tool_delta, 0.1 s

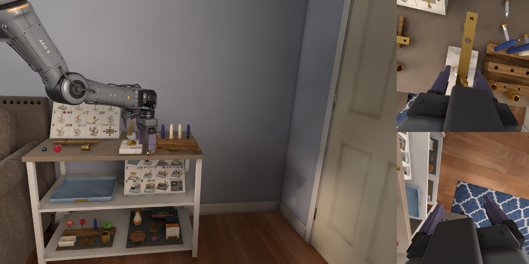R -214 346 1112, 0 100 0, 59 0 -81, 94. L -367 343 1457, -7 89 45, 99 -1 17, 58. Base. Camera 1225, 1 24 97, 100 -5 0

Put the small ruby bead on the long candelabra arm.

R500500500 L501499485 B500500500
